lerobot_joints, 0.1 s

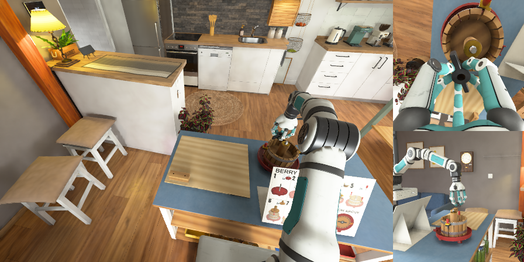R joints 13 49 62 0 63 -153, 754 -155 233, 10 -2 -99, -76 64 -9, 31, tips 0 -21 146, 25 -8 147, 16 22 147, -13 17 146, -18 -5 145. Torso joints 726. Base. Camera 25 201 877, 71 13 -69, 18 -98 0
{"j1.pos": 12.6, "j2.pos": 49.0, "j3.pos": 62.3, "j4.pos": -0.1, "j5.pos": 62.7, "j6.pos": -152.7, "grip.pos": 19, "thumb_x.pos": 0.0, "thumb_y.pos": -21.3, "thumb_z.pos": 145.6, "index_x.pos": 25.1, "index_y.pos": -8.3, "index_z.pos": 147.1, "middle_x.pos": 15.6, "middle_y.pos": 22.0, "middle_z.pos": 147.1, "ring_x.pos": -13.2, "ring_y.pos": 17.2, "ring_z.pos": 145.9, "little_x.pos": -18.0, "little_y.pos": -5.5, "little_z.pos": 144.7, "t1.pos": 726.1, "forward.pos": 0.0, "left.pos": 0.0, "turn_left.pos": 0.0}

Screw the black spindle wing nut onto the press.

{"j1.pos": 15.1, "j2.pos": 53.5, "j3.pos": 53.4, "j4.pos": -1.2, "j5.pos": 72.0, "j6.pos": -154.4, "grip.pos": 10, "thumb_x.pos": 0.0, "thumb_y.pos": 2.2, "thumb_z.pos": 130.8, "index_x.pos": -12.9, "index_y.pos": 6.6, "index_z.pos": 118.2, "middle_x.pos": -4.8, "middle_y.pos": -10.8, "middle_z.pos": 122.1, "ring_x.pos": 11.3, "ring_y.pos": -4.3, "ring_z.pos": 124.9, "little_x.pos": 7.0, "little_y.pos": -0.2, "little_z.pos": 128.7, "t1.pos": 726.1, "forward.pos": 0.0, "left.pos": 0.0, "turn_left.pos": 0.0}
